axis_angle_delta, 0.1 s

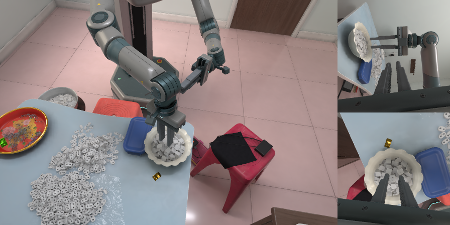R 826 -411 90, 11 -2 -99, -96 -26 -10, 27. L 716 -254 180, 26 -97 0, 0 0 100, 14. Camera 1125 -659 775, -46 39 -80, 59 80 5

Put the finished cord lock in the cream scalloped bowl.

right position: -1.1 0.2 4.7; rotation: -0.90 -0.26 -0.35 0.1
left position: 0.0 0.0 0.0
